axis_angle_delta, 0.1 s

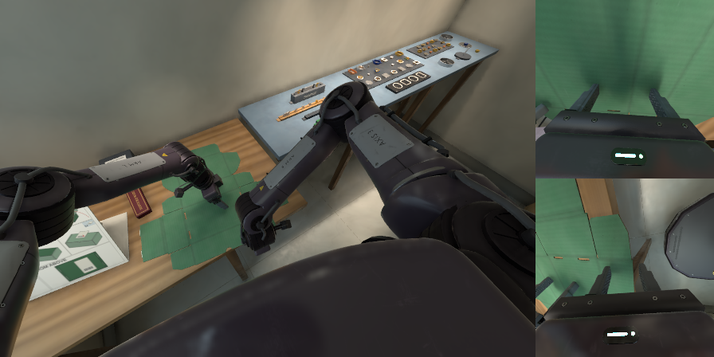R 350 -82 15, 34 -1 -94, -94 0 -34, 50. L 545 -23 17, 0 -27 -96, 100 0 0, 92. Base. Camera 117 -30 696, 52 -23 -82, -41 -91 0

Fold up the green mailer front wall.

right position: 0.9 0.0 -0.4; rotation: 0.62 0.75 0.23 0.2
left position: -0.2 0.1 -1.3; rotation: 0.60 0.68 0.42 0.4; gripper: 9.2
base: 0.0 0.0 0.0
